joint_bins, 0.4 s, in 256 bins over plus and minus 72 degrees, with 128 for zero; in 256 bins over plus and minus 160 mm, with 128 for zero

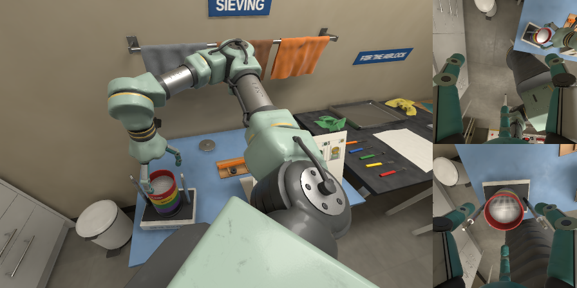R joints 109 47 -101 129 -112 99 44, 392 -195 1074, 5 2 -100, -99 -9 -5, 114, tips 0 -65 147, 56 33 147, -57 32 147. L joints 146 -3 -134 32 -99 163 -134, 477 69 1460, 0 0 -100, 0 -100 0, 142, tips 0 82 147, 71 -41 147, -71 -41 147. Torso joints 431. Base. Head -54 44. Camera 74 -68 1470, 42 -58 -70, -81 -59 0

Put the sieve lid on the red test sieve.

134 139 122 112 128 135 104 183 128 131 128 124 126 128 132 126 128 128 128 128 128 128 128 128 255 128 128 128 128 128 128 128 128 128 128 128 128 128 128 128
